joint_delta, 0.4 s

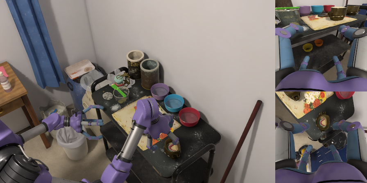R joints 28 17 103 76 -149 150, 641 -367 1000, 30 -6 -95, 5 -100 7, 108, tips 0 -64 178, 64 0 179, 0 64 179, -64 0 179. L joints -5 2 81 105 -50 49, 609 91 771, 71 -68 -18, -40 -60 70, 154, tips 0 87 179, 87 0 179, 0 -87 179, -87 0 179. Camera -30 -912 2176, 49 51 -71, 67 -74 -6

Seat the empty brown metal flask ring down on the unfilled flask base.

done
